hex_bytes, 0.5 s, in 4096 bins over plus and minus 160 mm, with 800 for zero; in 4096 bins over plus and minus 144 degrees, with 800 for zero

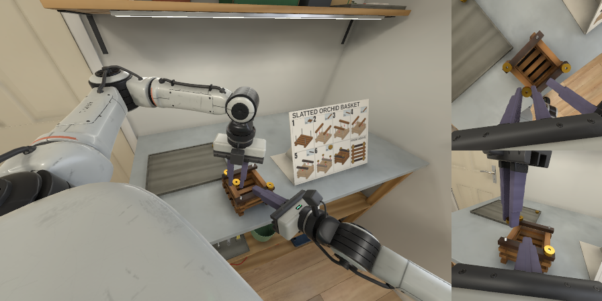R 103 421 295, -52 41 75, 82 -1 57, 0. L 34 389 305, -1 100 0, 98 1 -22, 24. Base. Head 43 40. Camera 520, 0 64 77, 100 0 0

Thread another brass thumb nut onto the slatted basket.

800800800800800800FFF6D28E88BD8038016ADFFF800800800800800
